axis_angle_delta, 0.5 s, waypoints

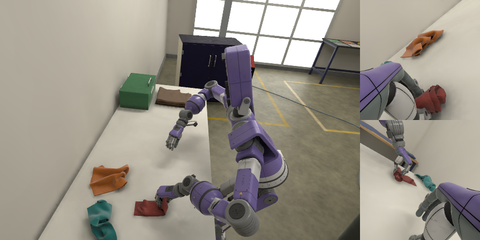R 401 -120 83, 15 31 -94, 40 85 34, 36, tips 15 21 124, 21 72 125, 4 72 125, -13 72 122. L 423 238 26, 13 -2 -99, -98 18 -13, 10, tips 17 -29 124, 23 -55 126, 5 -54 126, -12 -51 122. Base. Camera 387 968 991, -1 -84 -54, -99 -5 9

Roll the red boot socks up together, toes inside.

right position: 0.0 0.0 0.0; gripper: 3.6; thumb: 0.0 0.0 0.0; index: -0.1 0.0 0.0; middle: 0.0 0.0 0.0
left position: 0.4 0.3 2.6; rotation: 0.16 0.98 0.12 13.7; gripper: 0.0; thumb: 0.3 -4.0 -1.8; index: -0.4 2.3 -1.1; middle: 0.1 1.5 -0.7; ring: 0.1 0.5 -0.2
base: 0.0 0.0 0.0
